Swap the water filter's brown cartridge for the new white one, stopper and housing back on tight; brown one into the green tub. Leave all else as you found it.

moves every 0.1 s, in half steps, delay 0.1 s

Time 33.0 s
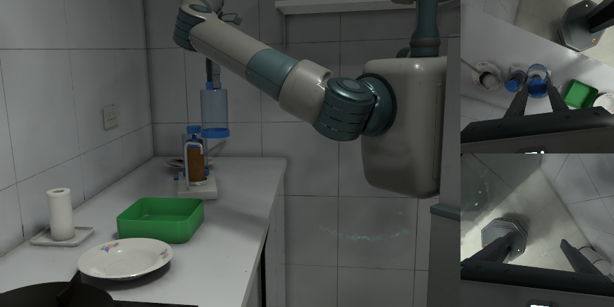C512 R644577640500600500583500555128e723537643 L489530634499600500526500403046e479485553

L579620503500554498500e481560515
L568632501500554498500
L564638500500554498500
L560638501500554498500
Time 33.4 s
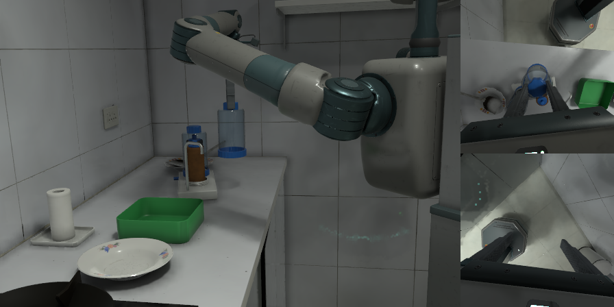C512 R644577640500600500583500555128e723537643 L500546635499600500501500400046e477491554

L551634501500550498500
L539624499500546498500e493570522
L524600499500534500500
L512572497
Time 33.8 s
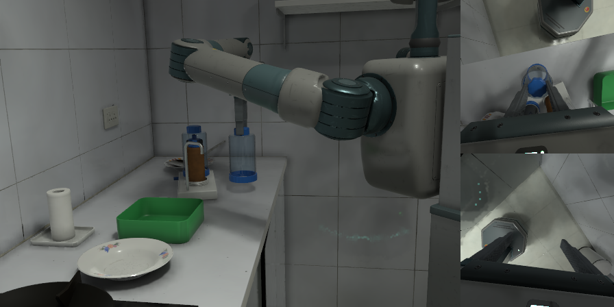C512 R644577640500600500583500555128e723537643 L508569636500600499472499404046e474505558

L505540497502510500500
L501520496502504500518
hold
hold
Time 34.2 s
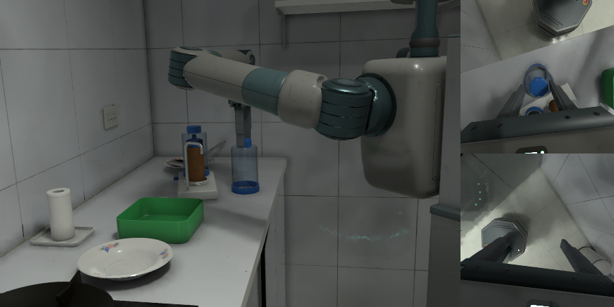C512 R644577640500600500583500555128e723537643 L508574636500600500468500405064e473508558

hold
hold
hold
L499480496500506500500
L495462497500514500497
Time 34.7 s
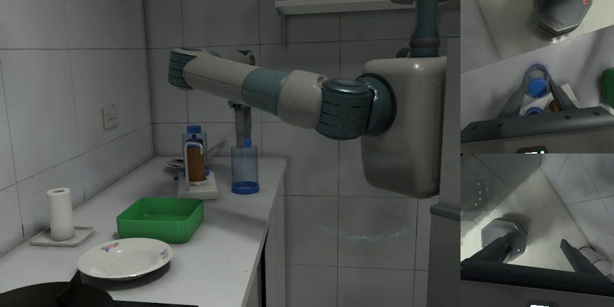C512 R644577640500600500583500555128e723537643 L508575636500600500468500405064e473508558

L476442495500526500500
L451436493500536500497
L418448490500542500500
L391464488500546500496e479496470
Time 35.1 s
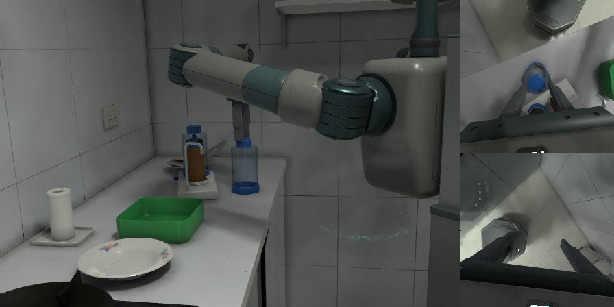C512 R644577640500600500583500555128e723537643 L504567636500600500456500410058e472505556

L372478486500546500500e476504468
L365484485500548500497e476506468
L365488485500546500500e480510474
L374490486500544500500e485510479
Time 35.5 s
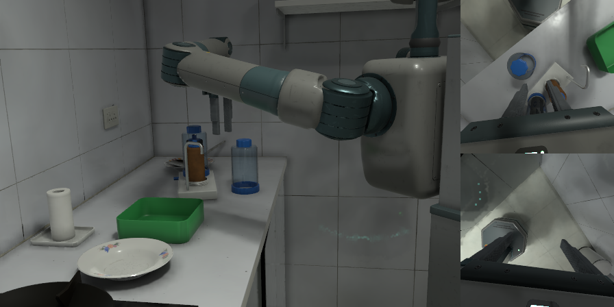C512 R644577640500600500583500555128e723537643 L486563634501600500435500424051e468506550

L395496487500538502500
L419500488500530502500
L451500493500520502500
hold
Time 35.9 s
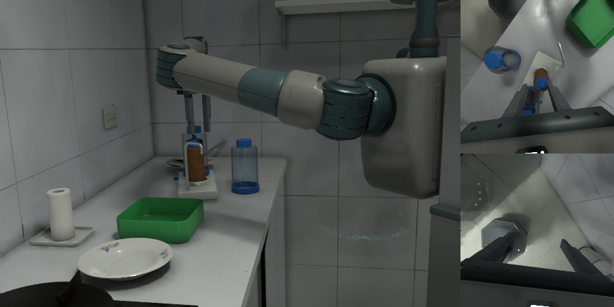C512 R644577640500600500583500555128e723537643 L470563633501600500421500438051e467507548

hold
hold
hold
hold
L501512496500500500484
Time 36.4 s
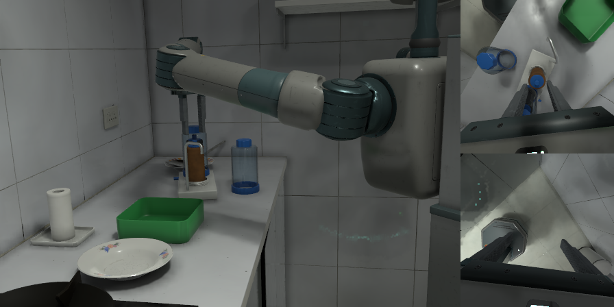C512 R644577640500600500583500555128e723537643 L468563632500600500419500441051e467507548

L501524496500500500481
L501538496
L499546496
L499542496
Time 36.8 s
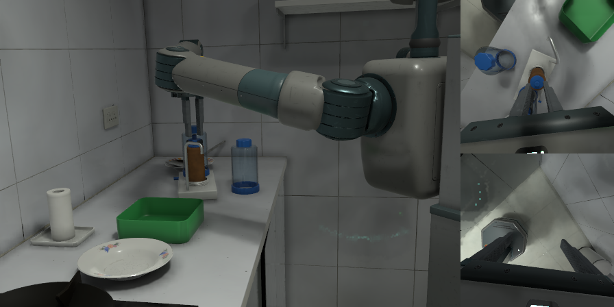C512 R644577640500600500583500555128e723538643 L468566632500600500419500441032e466509548

L499534496
L500520498
hold
hold
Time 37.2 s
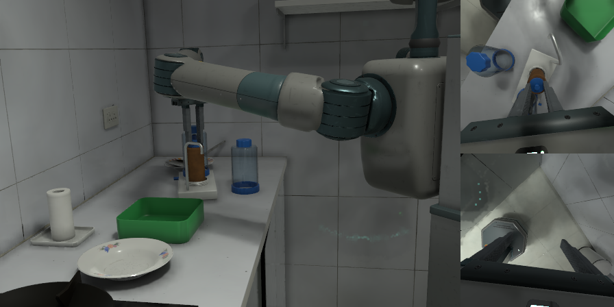C512 R644577640500600500583500555128e723537643 L468572632500600500419500441032e465512547

L500500498500500500468
hold
L501498496
hold
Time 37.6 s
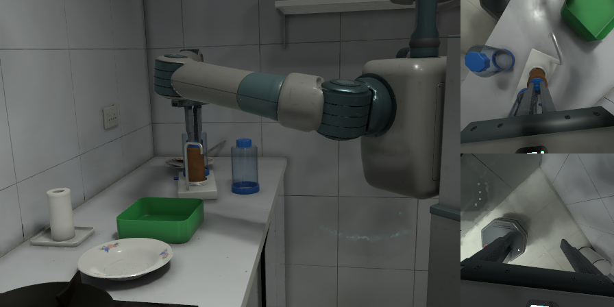C512 R644577640500600500583500555128e723537643 L468572632500600500419500441015e465512548

L501498496500504500500
L499498496500528500500
L499496496500558500500e502498502
L499494496500592500500
L500492498500616500500
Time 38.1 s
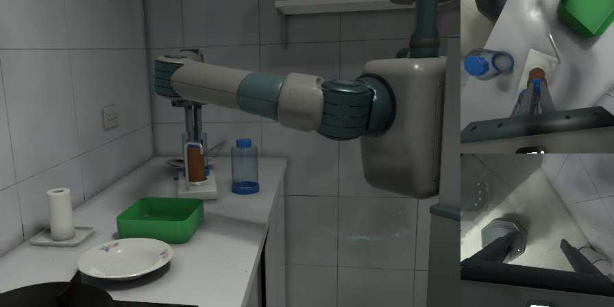C512 R644577640500600500583500555128e723537643 L468572632500600499414500450015e465513547

L500492498500632500500
L502490498502640500500e501504506
L502490498502644500500e501502504
L502490498502644500500e501504504
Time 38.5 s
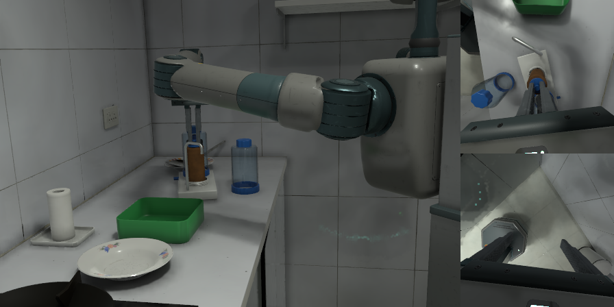C512 R644577640500600500583500555128e724537643 L468572632500600499401500511015e465513548

L502490498500644500500e503504505
L500490498500644500500e504506509
L500492498500644500500e504506509
L499492496500644500500e503502505
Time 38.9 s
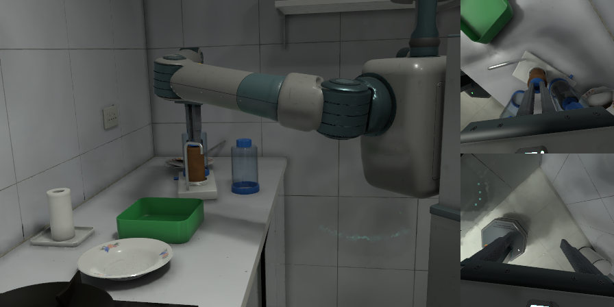C512 R644577640500600500583500555128e724537643 L468571632500600500435500576015e465513548

L499492496500644500500
L499492496500644500500
L499492496500644500500
L502492498500642500500e503504505
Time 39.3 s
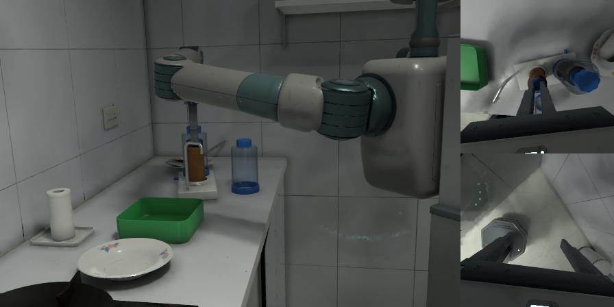C512 R644577640500600500583500555128e724537643 L468570632500600500506500600015e465514548

L502494498502628500500e501504506
L502494498502608500500
L499496496500574500500
L499498496500542500500
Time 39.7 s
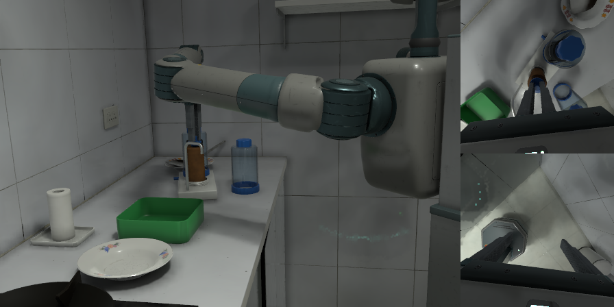C512 R644577640500600500583500555128e724537643 L468569632500600500573500569015e465514548

hold
hold
hold
hold
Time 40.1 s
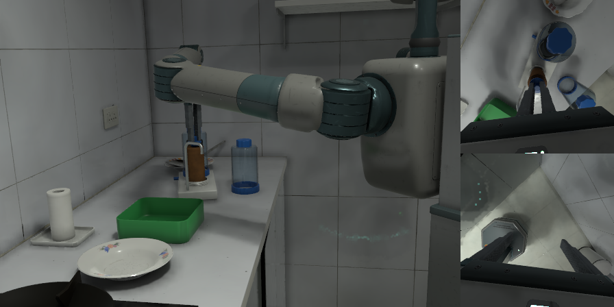C512 R644577640500600500583500555128e724537643 L468569632500600500581500559015e465515548

L492482494
L481470488
L451468474
L421484459e484492467
L400516447500498500500
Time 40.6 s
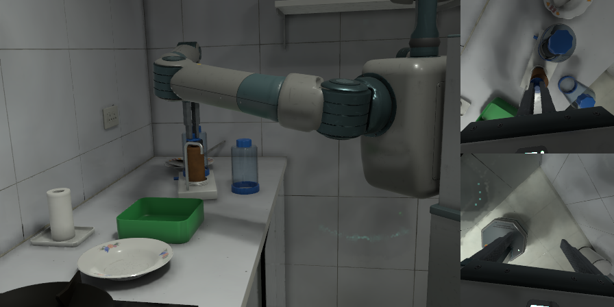C512 R644577640500600500583500555128e724537643 L464565631500600500581500559015e464513546

L393546444
L398574447
L407594451
L416606455
